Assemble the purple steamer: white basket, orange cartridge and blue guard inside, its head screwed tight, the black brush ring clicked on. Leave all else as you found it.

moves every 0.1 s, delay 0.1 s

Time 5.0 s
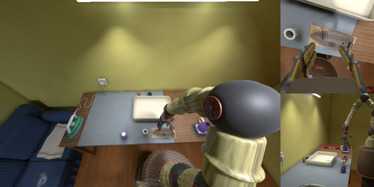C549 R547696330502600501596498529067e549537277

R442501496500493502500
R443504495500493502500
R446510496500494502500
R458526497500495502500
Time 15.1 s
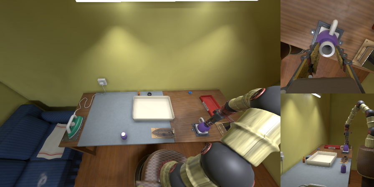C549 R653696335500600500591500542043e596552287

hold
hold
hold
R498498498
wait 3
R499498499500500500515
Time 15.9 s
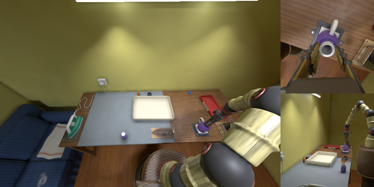C549 R652696335500600501591500542043e596552287

hold
hold
hold
hold
hold
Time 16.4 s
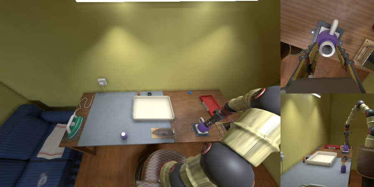C549 R652696335500600500591500542053e596552287

hold
hold
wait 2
R496480501
R491465504500501500475
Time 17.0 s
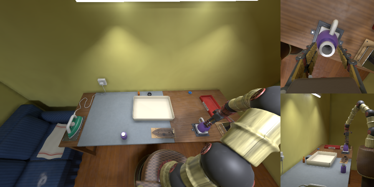C549 R652695335500600500591500542058e596552287

R477467515
R461485525500501500500
R453498533500502500500
R452502535
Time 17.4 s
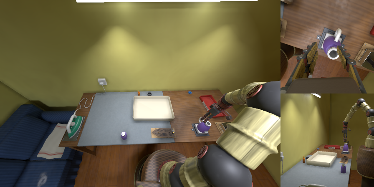C549 R641685343501600500591499541052e588546286

R452503533501502501500
R452502532
R452502532501502501500
R452502533
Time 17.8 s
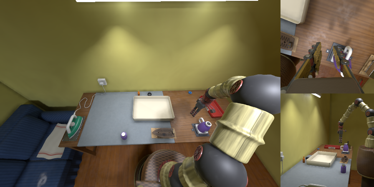C549 R622687357500600500592500538033e580546292

R452502533501502501500
R452502533
R452503533501502501500
R451503533
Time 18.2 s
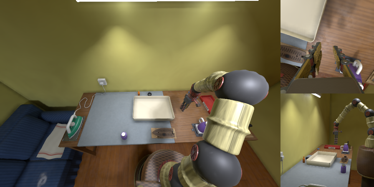C549 R603689371500600500593500536033e573548299

R451503533501502500500
R452502533502502500500
R452502533502502501500
R453502533
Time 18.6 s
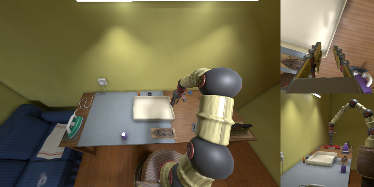C549 R583691385501600501594499533033e565551307

R453503533501502501500
R453503534
R453503534501502501500
R453503533
